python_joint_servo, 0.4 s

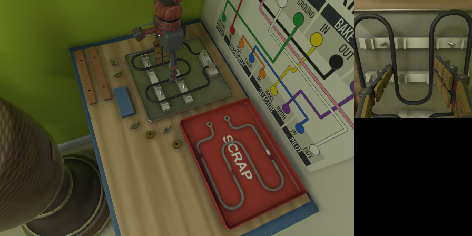R joints -13 21 32 85 -1 42 6, 613 132 82, 0 -1 -100, -12 99 -1, 75. Torso joints 261. Camera 473 -305 651, 19 41 -89, 95 -30 7
arm.servo_j([-0.223, 0.368, 0.554, 1.485, -0.012, 0.731, 0.112])
arm.gripper.move(0.075)
torso.move(0.261)

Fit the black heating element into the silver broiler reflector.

arm.servo_j([-0.236, 0.383, 0.555, 1.472, -0.005, 0.721, 0.156])
arm.gripper.move(0.069)
